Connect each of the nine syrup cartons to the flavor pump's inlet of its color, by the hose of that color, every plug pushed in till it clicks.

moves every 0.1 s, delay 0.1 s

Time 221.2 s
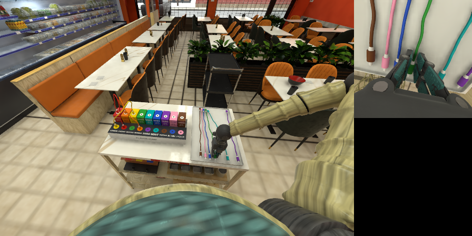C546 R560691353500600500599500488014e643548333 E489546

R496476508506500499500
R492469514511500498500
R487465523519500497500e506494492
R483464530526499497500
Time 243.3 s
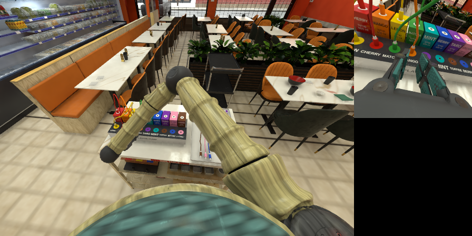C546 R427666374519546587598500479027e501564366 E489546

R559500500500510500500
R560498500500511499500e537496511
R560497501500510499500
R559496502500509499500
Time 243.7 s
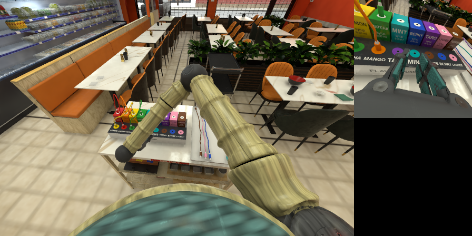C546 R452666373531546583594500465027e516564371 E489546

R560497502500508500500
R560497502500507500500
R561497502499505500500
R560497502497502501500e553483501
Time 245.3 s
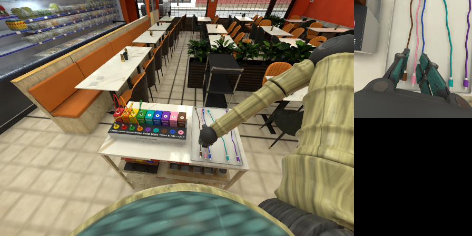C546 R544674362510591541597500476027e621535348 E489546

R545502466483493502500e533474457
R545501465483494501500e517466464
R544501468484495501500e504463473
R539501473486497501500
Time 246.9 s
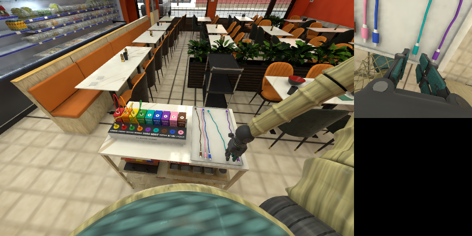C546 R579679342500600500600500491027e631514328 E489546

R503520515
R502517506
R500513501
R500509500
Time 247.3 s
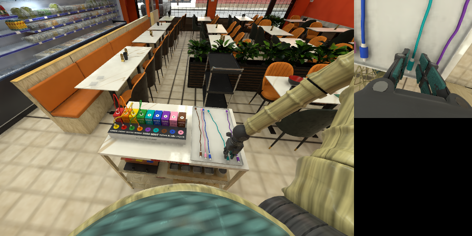C546 R581688349500600500600500491027e630521334 E489546

R500505500
R499502499
hold
hold
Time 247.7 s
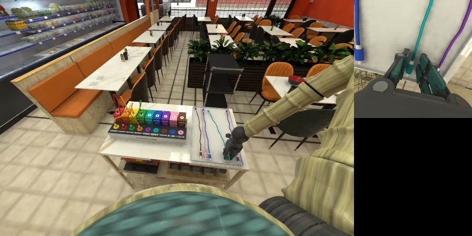C546 R581691349500600500600500491027e631524335 E489546

R499501499500500500473
hold
hold
R500500500
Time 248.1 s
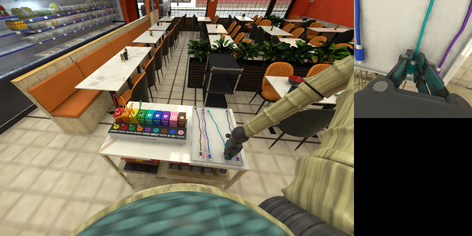C546 R581691349500600500600500491015e631524335 E489546

hold
hold
R499494501
R498486503501500500500
R494477508505500499500
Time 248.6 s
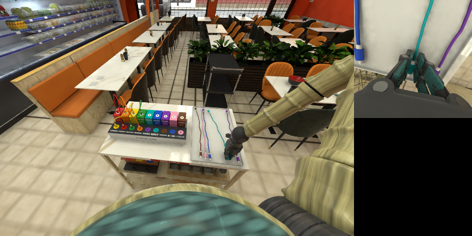C546 R581690349500600500600500491014e630524334 E489546

R489471514510500499500
R481468522516500498500
R474468530522500498500
R468469536527499498500
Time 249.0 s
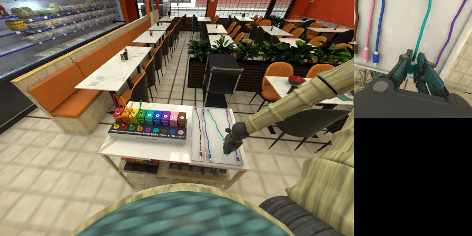C546 R576679356501599514600500491014e636520327 E489546

R465470539530498498500
R464470540531495498500
R463470540532493499500
R462470539532491500500
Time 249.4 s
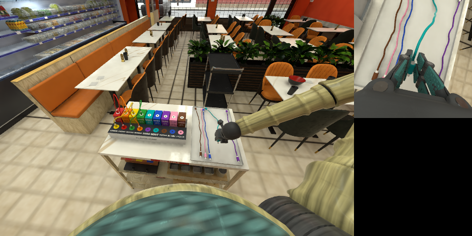C546 R562666371504585552600499495014e644532325 E489546

R463470539532489501500e494526519
R463471538531488503500e492523519
R461471536530487504500e487522521
R458475532526488504500
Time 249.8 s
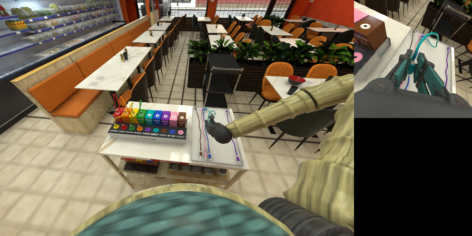C546 R547653388493554584600500509014e641542333 E489546

R454481526522489504500
R449488520516491503500
R445494515511493502500
R442497511507496502500e449509539
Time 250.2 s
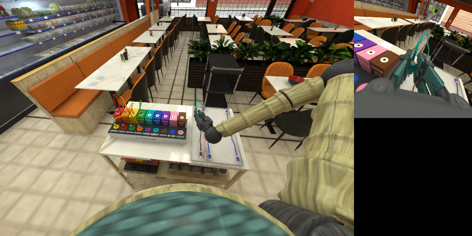C546 R528644400477525594597500523014e630549345 E489546

R441499508505498502500e443509538
R441500507505502501500e439513537
R442500507505505500500e437517534
R443499508504507501500e433517530
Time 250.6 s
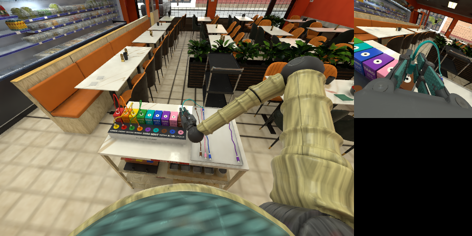C546 R503643405475516595597500526014e606554362 E489546

R443499508504509501500
R442501507505511500500
R443503507505511500500
R443503508505512501500
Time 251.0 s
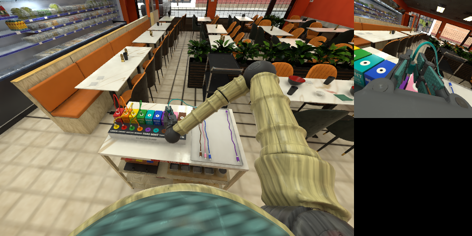C546 R479644408487509599599500513014e577563373 E489546

R446504507504511500500e433526507
R451506506503510500500e438522503
R457506505503508500500
R468506504502505500500
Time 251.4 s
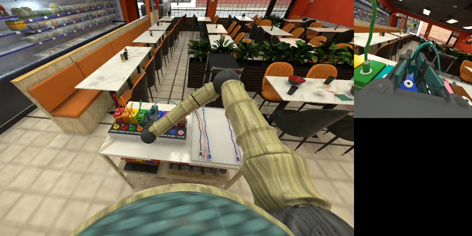C546 R456645411504503600600500496014e549574376 E489546

R478506502501503500500
R487504502
R493502501
hold
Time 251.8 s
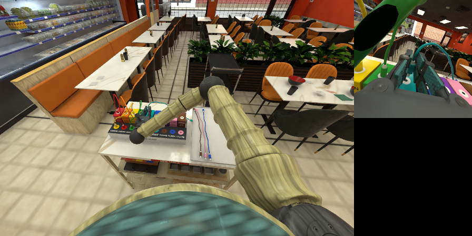C546 R445648413511501599599500489014e536580375 E489546

R499500500
hold
hold
hold
hold
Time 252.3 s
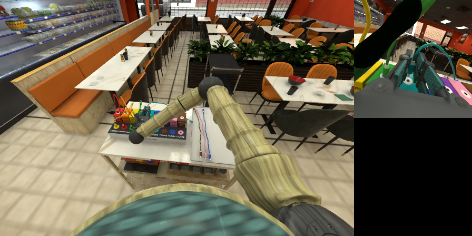C546 R444648413510501599599500490014e536580375 E489546

R502503499
R503507499
R502507500
R501506500
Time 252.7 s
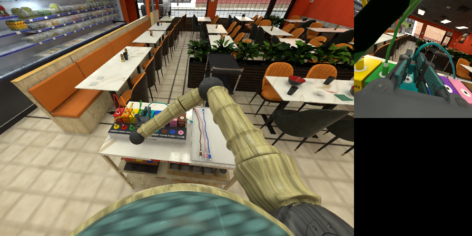C546 R445650413510501599599500490014e536581375 E489546

R500506500
R500508500
R500508500
R500508499
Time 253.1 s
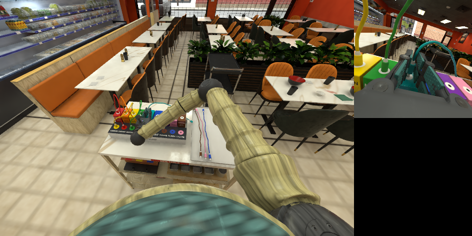C546 R445653413510501599599500490014e536583375 E489546

R500508500499500499500
hold
hold
R500508500
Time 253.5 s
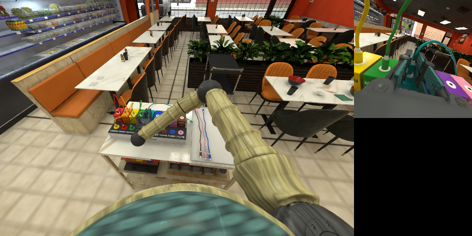C546 R445654413510500599599500490014e535584375 E489546

R500512500
R500515500
R500517500
hold
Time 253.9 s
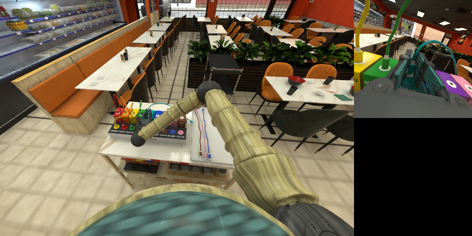C545 R445655414510498599599500490014e534585376 E489546

hold
R500507500
R500503500
R500502500
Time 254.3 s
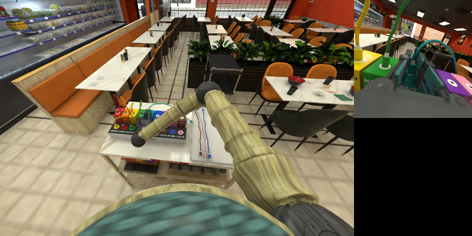C545 R445656414510499599599500490014e534586376 E489546

hold
hold
R500500500500500500500
hold
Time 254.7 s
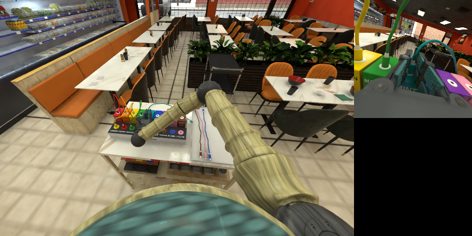C546 R445655413510500599599500490014e535585375 E489546

hold
hold
R500500500500500500513
hold
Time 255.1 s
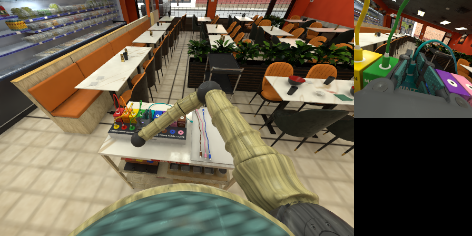C546 R445655413510500599599500490014e535585375 E489546

hold
hold
R499500498
R499499494499500500500
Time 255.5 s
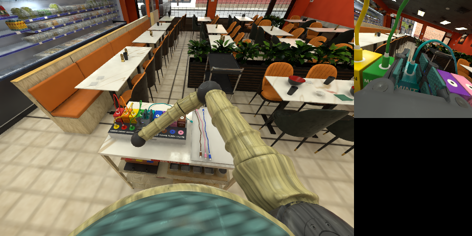C546 R445656413510500599599500490027e535585375 E489546

R500498488498500500500
R502495483496499500500
R504492480493497500500
R510487480489496500500
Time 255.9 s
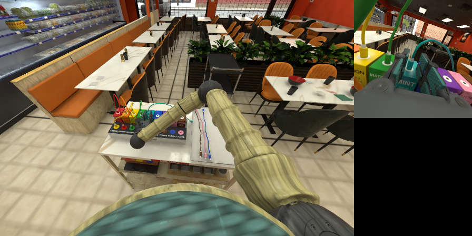C546 R445654407509505600600499491027e536585375 E489546

R517485484483496500500
R524482491477496500500
R529482497473496500500
R533485503472496499500
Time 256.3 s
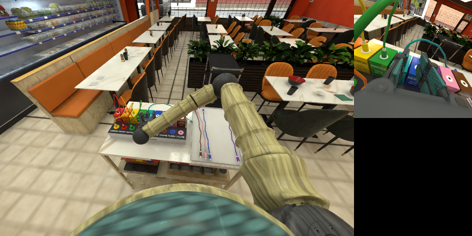C546 R453647401503532595600498498027e552577376 E489546

R537490508473495498500
R540494515475493496500
R542498520475491495500
R544500522475488495500
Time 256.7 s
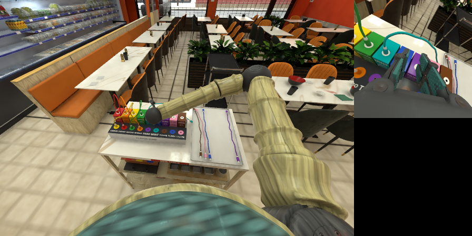C546 R469644406498565576599494508027e580566373 E489546

R544500523476485496500
R544501523476481496500e551479476
R541502523478478496500e534468479
R536503522483477496500e518460483
